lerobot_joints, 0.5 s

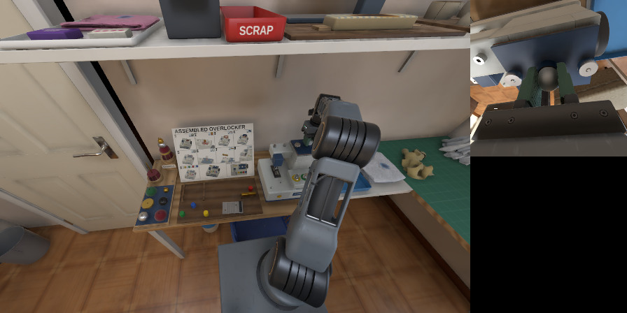R joints 30 33 77 0 70 -28, 516 -268 261, 0 -1 -100, -3 -100 1, 26. Torso joints 520. Base. Camera 18 155 748, 68 -10 -73, -14 -99 0
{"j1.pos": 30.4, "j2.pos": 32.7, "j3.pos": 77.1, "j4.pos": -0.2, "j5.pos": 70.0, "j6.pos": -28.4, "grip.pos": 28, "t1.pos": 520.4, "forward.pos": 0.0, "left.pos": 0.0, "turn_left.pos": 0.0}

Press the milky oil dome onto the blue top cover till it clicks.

{"j1.pos": 30.3, "j2.pos": 32.9, "j3.pos": 76.7, "j4.pos": -0.4, "j5.pos": 70.6, "j6.pos": -28.3, "grip.pos": 40, "t1.pos": 520.9, "forward.pos": 0.0, "left.pos": 0.0, "turn_left.pos": 0.0}
